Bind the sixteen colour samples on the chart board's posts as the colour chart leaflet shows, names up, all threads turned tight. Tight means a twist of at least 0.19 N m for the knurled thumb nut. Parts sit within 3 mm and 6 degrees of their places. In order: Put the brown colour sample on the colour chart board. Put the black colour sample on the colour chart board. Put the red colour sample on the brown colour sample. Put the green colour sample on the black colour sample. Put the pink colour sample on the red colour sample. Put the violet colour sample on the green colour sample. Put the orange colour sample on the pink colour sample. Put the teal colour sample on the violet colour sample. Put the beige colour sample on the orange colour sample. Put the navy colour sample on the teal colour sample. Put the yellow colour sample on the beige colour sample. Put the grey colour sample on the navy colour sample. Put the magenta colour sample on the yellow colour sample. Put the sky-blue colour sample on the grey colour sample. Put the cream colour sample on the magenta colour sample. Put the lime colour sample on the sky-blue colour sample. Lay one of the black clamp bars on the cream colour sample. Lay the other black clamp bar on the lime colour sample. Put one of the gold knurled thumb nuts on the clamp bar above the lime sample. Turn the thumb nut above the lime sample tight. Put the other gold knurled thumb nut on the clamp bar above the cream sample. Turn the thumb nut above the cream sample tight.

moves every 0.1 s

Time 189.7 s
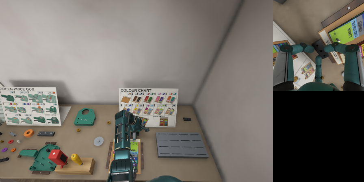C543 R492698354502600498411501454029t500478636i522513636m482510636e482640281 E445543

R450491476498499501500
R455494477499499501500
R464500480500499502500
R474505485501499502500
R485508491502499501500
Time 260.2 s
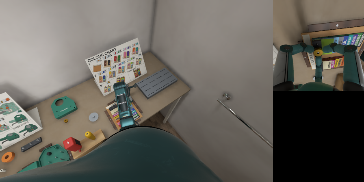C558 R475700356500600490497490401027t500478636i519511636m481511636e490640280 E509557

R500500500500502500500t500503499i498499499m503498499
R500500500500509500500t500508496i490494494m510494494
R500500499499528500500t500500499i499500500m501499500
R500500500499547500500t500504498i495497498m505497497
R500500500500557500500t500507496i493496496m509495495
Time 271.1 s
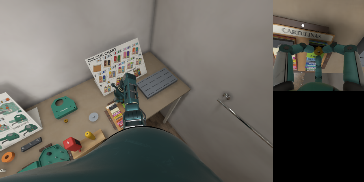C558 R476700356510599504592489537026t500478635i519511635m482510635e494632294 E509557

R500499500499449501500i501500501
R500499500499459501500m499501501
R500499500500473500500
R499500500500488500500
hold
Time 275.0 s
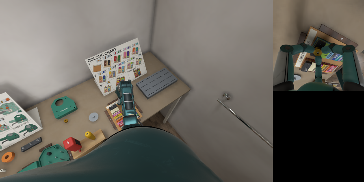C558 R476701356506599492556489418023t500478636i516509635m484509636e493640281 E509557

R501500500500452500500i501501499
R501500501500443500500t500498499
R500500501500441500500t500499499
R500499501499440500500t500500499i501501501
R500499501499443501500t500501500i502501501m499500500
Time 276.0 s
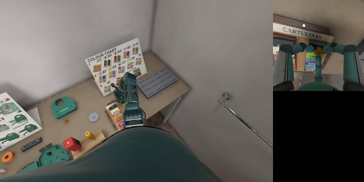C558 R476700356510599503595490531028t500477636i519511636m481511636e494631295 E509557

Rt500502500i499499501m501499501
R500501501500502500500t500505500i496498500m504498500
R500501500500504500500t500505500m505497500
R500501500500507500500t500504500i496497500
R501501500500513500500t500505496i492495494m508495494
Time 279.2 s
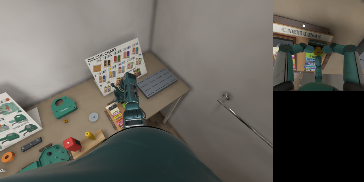C558 R476700356509600503595490530027t500478635i518510635m481511636e494631295 E509557

hold
hold
R500501500500502500500t500501501i500500501m501499500
R500501500500505500500t500505500i497498501m504498500
R500501500500508500500t500505500
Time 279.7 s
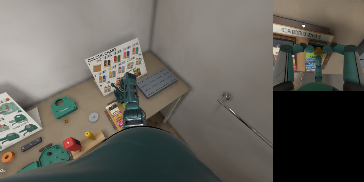C558 R476701356509600502596490528026t500479636i518510636m481511636e494631295 E509557

R501501500500514499500t500499500i496498500m504498500
R501501500501528499500t500499500i499500500m501500500
R500501500501541500500t500507495i490494493m509495493
R500501499500547500500t500516490i482489485m518490485
R500500499500548500500t500519486i477487478m523487478
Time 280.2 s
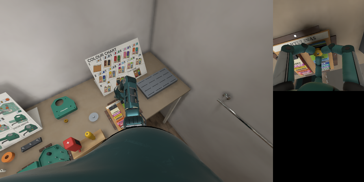C558 R476701356510599497595489472018t500481635i514508635m485509635e494636288 E509557

R499499499501548500500t500517489i480488482m522487481
R499500499501548500500t500516489i481489483m521488481
R499500500501543500500t500515490i481489484m520488483
R500500500501535500500t500514491i481489484m519489484
R499500499501520500500t500513492i483490486m519489484
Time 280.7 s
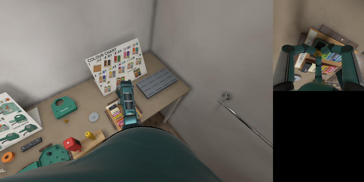C558 R476701356505599491548490413018t500482635i513508635m484509636e493639281 E509557

R499500499501508500500t500512492i485492487m519489484
Rt500512492i486492488m518489485
Ri486493489m517489485
Rt500509495i490494493m514492490
Rt500503498i496498498m505497497
Rt500499500i501500500m499500500
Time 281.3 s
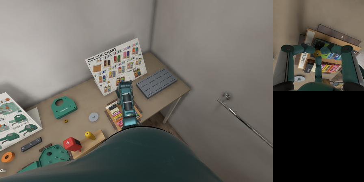C558 R476701356504600491542490410019t500481635i513508635m484509636e492640280 E509557

Rt500499500
Rt500499500i501501500m498501500
Rt500498500i501501500m498501500
Rt500494501i506504500m495503500
Rt500491501i509505500m494503500
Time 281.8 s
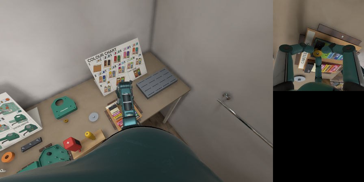C558 R476701356504600491542490410028t500476636i518510635m480511636e492640280 E509557

Rt500495501i508505501
hold
Ri501501501
hold
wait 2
R500498500
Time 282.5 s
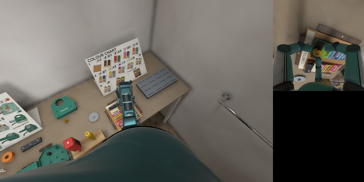C558 R476701356504600491542490410038t500472637i523514636m477514636e492640280 E509557

R500489500
R497480500499498500500
R483477497498490499500
R466480494497481499500
R451487490496478499500
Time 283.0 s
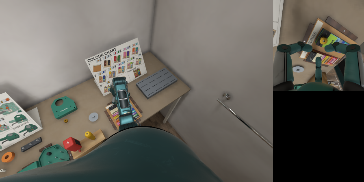C558 R466691354507599490558487419038t500473637i523514636m477514636e489639282 E509557

R441493486496478500500
R436496483497480502500
R436497482498481503500
R437497480499481503500
R438497479499481503500
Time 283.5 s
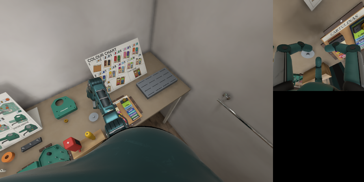C558 R432690344509599489583486447038t500473637i523514636m477514636e476634285 E509557

R438496477500482503500
R439495477500483503500
R439494475501482504500
R440494473502482504500
R441493472502481504500
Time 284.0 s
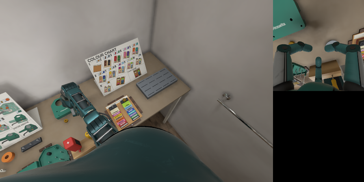C558 R399687331507599493597491477038t500473637i523514636m477514636e461627284 E509557

R443492472502481504500
R450493474503482504500
R459494478503483504500
R473496485503485502500
R485497491502488501500
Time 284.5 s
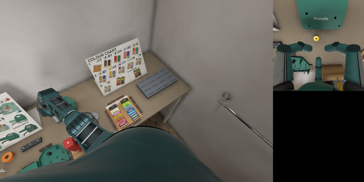C558 R378684320504600500600496508038t500473637i523514636m477514636e446618283 E509557

R494499497501493500500
hold
hold
hold
hold
R501502500
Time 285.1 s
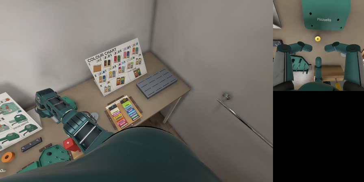C558 R377684320504600501599496512038t500473637i523514636m477514636e445616283 E509557

R500508500e500507500
R500516500e500516500
R500523500e500521500
R500527500e499520501
R500524500e499519501
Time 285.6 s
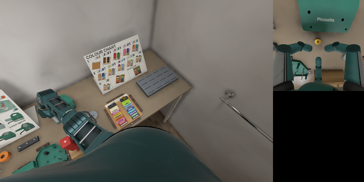C558 R377686320504600501599496512038t500473637i523514636m477514636e444615283 E509557

R500520500e500519501
R500519500e500520500
R500516500e501522500
R500509500e501518499
hold
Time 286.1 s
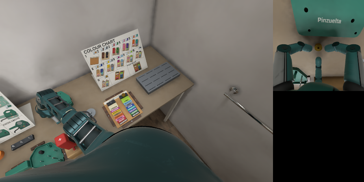C558 R377684320504600501599496512038t500473637i523514636m477514636e445616283 E509557

hold
hold
hold
R501505500t500502500i499499500m501499500
R501510500t500506500i496498500m504498500
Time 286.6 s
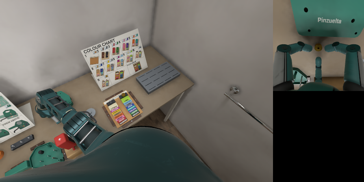C558 R377685320504600501599496512037t500473637i523513636m477514636e444616283 E509557

R501512501
R500511501i496498500m504498500
R500509500t500503500i496497500m504497500
R500506500t500503500i496498500m504498500
Rt500503500i496497500m504498500
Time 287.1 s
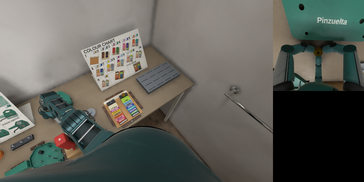C558 R377690320504600501599496512024t500480637i518510637m482510637e443613284 E509557

Rt500504500i496497500m504497500
R501500500t500499500i499500500m501500500
Rt500501498i497498497m503498497
Rt500503496i495497495m505497495
Rt500504497i494497496m506497496
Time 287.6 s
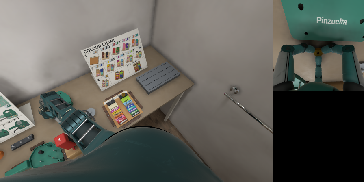C558 R377690320504600501599496512020t500481636i516509636m484509636e443614284 E509557

hold
R500499500
R500495500
R500491500
R500487499501496500500
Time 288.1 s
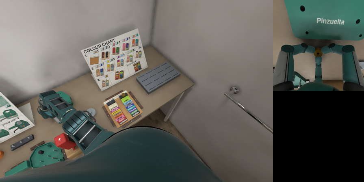C558 R377688320504600501599496513019t500481636i515509636m485509635e444615284 E509557

R501484500503491500500
R504482503508479499500
R508481507513468499500
R514483514516460499500
R520485521517457499500
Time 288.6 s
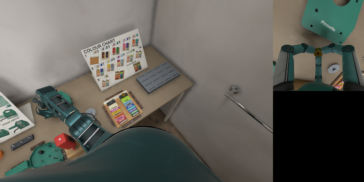C558 R381678325498597524579487559019t500481636i515509636m485509635e448620282 E509557

R524489525517456499500
R526493527518457500500
R527496527520457500500
R527498524521457499500
R527499521521457498500
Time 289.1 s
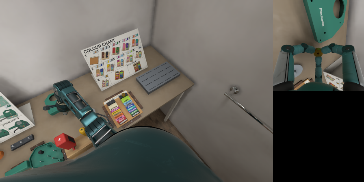C558 R394675339470584545515458589019t500481636i515509636m485509635e459628283 E509557

R528499518521457498500
R528500515521458497500
R529500512521458497500
R530499509521457496500
R531498507521457495500
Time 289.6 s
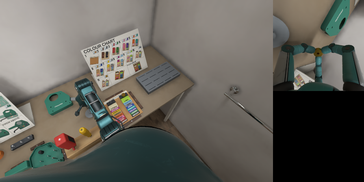C558 R410674346439570538452429552019t500481636i515509636m485509635e472635281 E509557

R533498504520457493500i496496497m504496497
R534498502519457491500i496496497m504496497
R534498500519457490500i496496497m504496497
R535498498518457489500i496496497m504496497
R535497497517457487500i496496497m504496497
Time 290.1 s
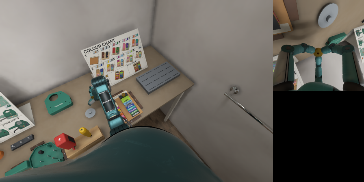C558 R428673346432573508428435475019t500481636i515509635m485509635e481638279 E509557

R536497497517457486500i496496497m504496497
R536499496516457485500i496496497m504496497
R535500496515458483500i496496497m504496497
R532500497515458482500i496496497m503496497
R529502497515458481500i496496497m503496498
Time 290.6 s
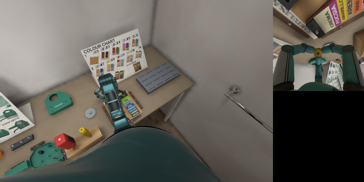C558 R447673343460591487460470413019t500481636i515509635m485509635e485640279 E509557

R525505497514459480500i496496497m503496498
R520507497513461481500i496496497m503496498
R512508498511466483500i496496497m503496497
R506508498509473486500i496496497m504496497
R502506499506482491500i496496497m503496497
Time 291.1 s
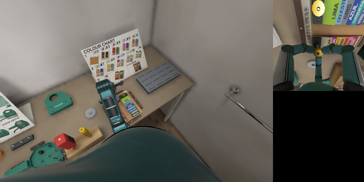C558 R456677342497600494514494401019t500481636i515509635m485509635e486642273 E509557

R501504500504489495500i496496497m503496498
R500502500502494497500i496496497m503496498
Ri497496497m503496498
Ri497496497m503496497
Ri497496497m503496497
